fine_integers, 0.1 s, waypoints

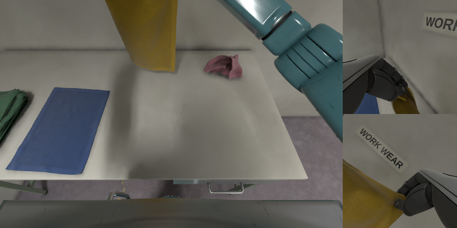R 726 5 1243, 62 17 -77, 75 19 64, 0, tips 12 45 122, 20 54 125, 4 57 125. L 727 242 1241, 64 -12 -76, -18 -98 0, 0, tips 13 -43 123, 21 -51 124, 3 -55 126. Base. Head 0 57. Camera 114 0 1425, 54 0 -84, 0 -100 0
72587,462,124263,16057,20735,7523,0,1157,4544,12151,1998,5416,12468,450,5736,12531,72697,24181,124102,28726,-2652,10715,0,1348,-4347,12298,2114,-5110,12431,349,-5528,12576,0,0,0,1,9985

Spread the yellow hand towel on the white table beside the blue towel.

72709,554,124251,15963,20835,7412,0,1845,6939,10939,1971,3506,11551,446,4746,12090,72837,24226,124143,28684,-2716,10876,0,1875,-7123,10871,1932,-3486,11523,484,-4512,11944,0,31,0,-3,9901
